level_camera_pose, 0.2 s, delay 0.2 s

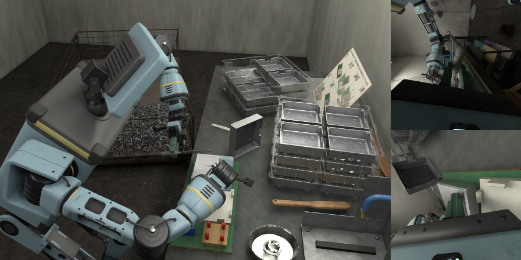R 118 923 1126, 12 62 78, -9 78 -61, 0. L -81 906 1237, -7 17 -98, 25 96 15, 17. Base. Camera 989, 0 54 84, 100 0 0
R529731532512562578491578439000 L480727559493517402525596515017 B500500500

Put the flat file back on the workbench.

R529731531511563577491578438000 L485728566493540409584551516000
